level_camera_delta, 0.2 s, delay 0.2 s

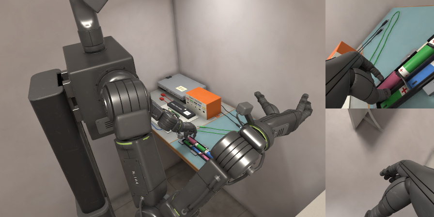R 234 303 488, 26 -13 96, 96 9 -25, 81, tips 13 -10 103, 18 89 104, 3 90 105, -11 90 102, -24 88 86. L 45 778 954, 8 99 13, -83 14 -53, 9, tips 13 -24 104, 13 -55 105, 5 -37 62, -9 -34 55, -18 -33 50. Base. Camera 805, -7 52 85, 99 12 0

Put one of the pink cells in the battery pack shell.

R500500500500500500500 L500483498499500502491t499493500i500509500m500500501r500500501l500500501 B500500500
